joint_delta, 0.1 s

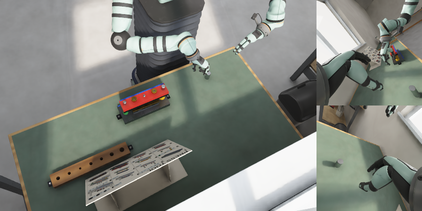R joints 36 32 -47 106 58 -80 45, 437 -54 153, 0 -1 -100, 77 64 -1, 24, tips 12 14 104, 13 65 106, 5 37 62. L joints 44 61 -54 97 144 -42 -48, 456 126 254, 0 -53 -85, -37 79 -49, 69, tips 13 2 105, 20 -80 105, 5 -81 105. Torso joints 426. Base. Camera 982 -594 1229, -39 23 -89, 44 90 4

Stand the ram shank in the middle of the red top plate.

R543468442411597611245501t501500500i500500500m500500500 L500500501500501499499499t500501500i500499500m500500500 B500500500
